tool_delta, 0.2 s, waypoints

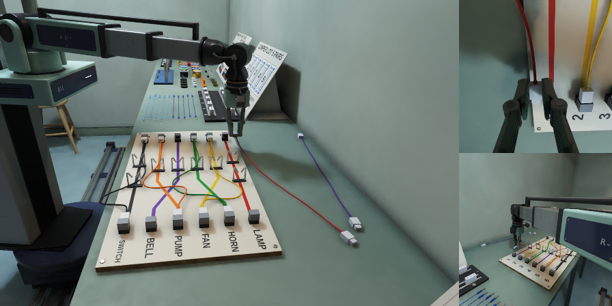R 32 350 869, 1 100 -3, -99 1 -14, 16. Camera 415, 2 44 90, 100 -4 0

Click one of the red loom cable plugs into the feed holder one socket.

R491524518500500499484
